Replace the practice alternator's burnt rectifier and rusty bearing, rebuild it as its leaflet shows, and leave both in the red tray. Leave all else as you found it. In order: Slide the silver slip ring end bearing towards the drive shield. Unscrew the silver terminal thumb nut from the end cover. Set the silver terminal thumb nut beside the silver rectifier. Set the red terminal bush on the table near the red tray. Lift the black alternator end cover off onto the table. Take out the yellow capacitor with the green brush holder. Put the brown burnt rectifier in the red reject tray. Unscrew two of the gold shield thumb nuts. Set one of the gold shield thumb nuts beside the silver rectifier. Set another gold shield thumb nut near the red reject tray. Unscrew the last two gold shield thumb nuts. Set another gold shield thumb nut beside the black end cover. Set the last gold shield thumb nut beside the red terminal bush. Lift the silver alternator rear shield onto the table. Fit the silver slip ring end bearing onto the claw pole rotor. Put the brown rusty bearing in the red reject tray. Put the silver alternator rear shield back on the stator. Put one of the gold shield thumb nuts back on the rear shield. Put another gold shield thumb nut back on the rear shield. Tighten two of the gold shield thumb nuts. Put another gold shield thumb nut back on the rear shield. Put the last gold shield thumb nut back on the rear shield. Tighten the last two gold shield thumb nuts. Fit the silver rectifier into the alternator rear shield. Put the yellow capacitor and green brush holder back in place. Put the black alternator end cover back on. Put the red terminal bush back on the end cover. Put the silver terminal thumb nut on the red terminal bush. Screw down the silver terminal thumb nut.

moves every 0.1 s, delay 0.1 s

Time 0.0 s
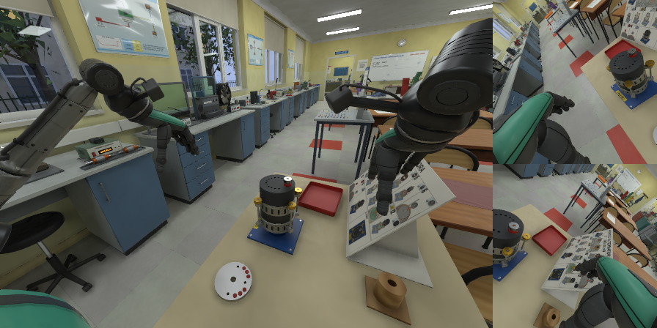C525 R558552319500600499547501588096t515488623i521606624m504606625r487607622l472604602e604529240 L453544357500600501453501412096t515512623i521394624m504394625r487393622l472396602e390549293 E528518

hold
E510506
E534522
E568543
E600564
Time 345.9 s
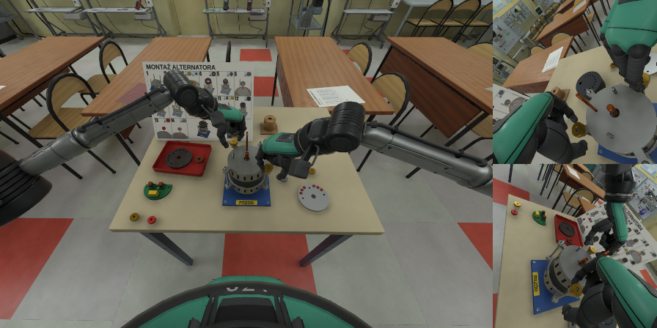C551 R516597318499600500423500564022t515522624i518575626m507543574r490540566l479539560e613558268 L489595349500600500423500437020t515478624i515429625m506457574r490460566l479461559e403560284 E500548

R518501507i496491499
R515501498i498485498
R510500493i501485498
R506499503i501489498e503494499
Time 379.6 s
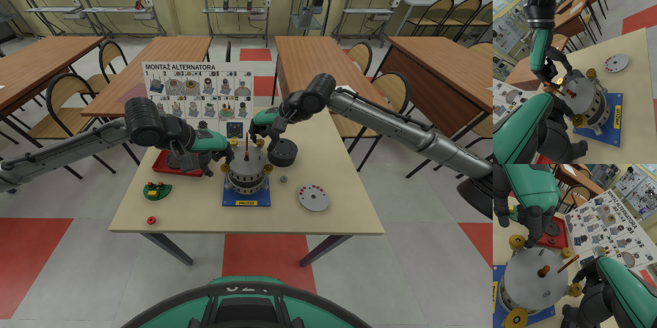C551 R512597343500600499423500564023t515522624i516576626m506544574r490540566l479539559e601558281 L481595322500600500424500436023t515478624i513422626m507457574r490459566l478460559e387557268 E500548

R511499503i500491499 L504500488i503512499
R511499500i500490499 L501500488i503513498
R510500496i501489499 L496500489i502513498
R507500492i501489499 L491500492i500512498
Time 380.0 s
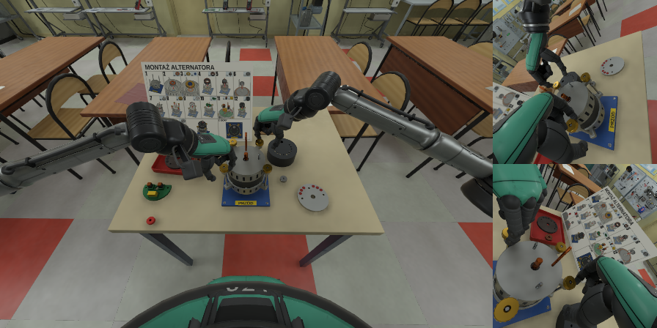C551 R515597346500600500424500565023t515522624i514576626m506544574r490540566l479539559e601558280 L482595318500600500423500436022t515478624i516425626m507457574r490459566l478460559e386558267 E500548

R505500498500500500500i502490499 L496500493
R504499512 L511499491
R492499514 L516500504i499495501
R470500503i500504500e481500516 L508500531i499493501
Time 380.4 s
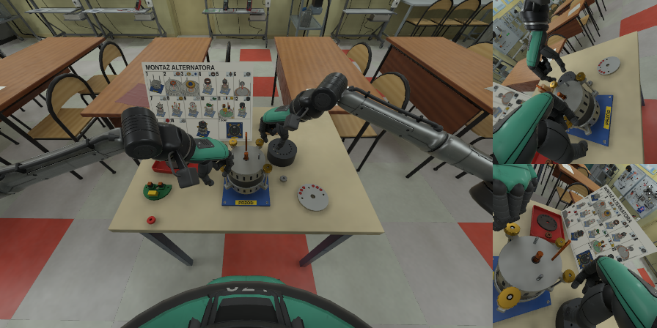C551 R518597347500600500424500565017t515522624i516565625m506543574r490540566l479539559e603558280 L483595315500600500423500436016t515478624i516437624m507457574r490459566l478460559e386558267 E500548

R468501489i499506501 L494500534i499493501
R490500479i499505501 L481500512
R507499481 L481500494
R508498493i500501500 L495498491
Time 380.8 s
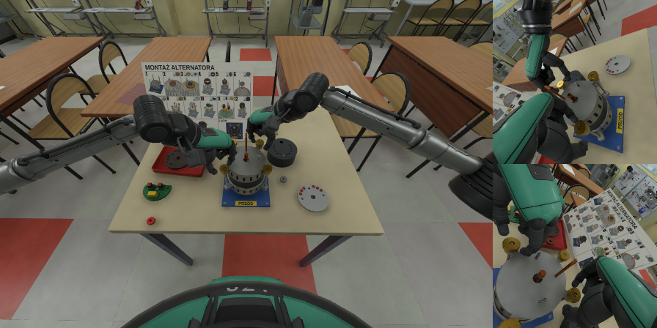C551 R510598343500600499424500565020t515522624i515571626m506544574r490540566l479539559e599558282 L481596324500600499423500436020t515478624i515429625m507457574r490459566l478460559e388558269 E500548

R506500504 L506499493
R506501508i500494499 L509500493i502507500
R508500508i499493499 L508500491i502508499
R509499506 L506499489i502510499
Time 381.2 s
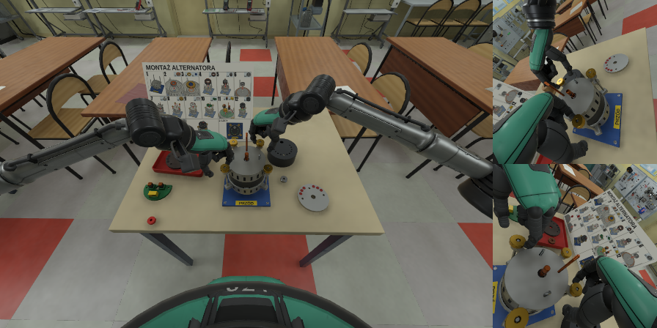C551 R512597343500600500423500564023t515522624i516576626m506544574r490540566l479539559e601558281 L481596322500600500423500436023t515478624i514422626m507457574r490459566l478460559e387558268 E500548

R511499503i500491498 L504499488i502511499
R511499500i501490498 L501500487i503513499
R510500496i501489498 L496500488i502514498
R507500492i501490498 L491500491i501513498
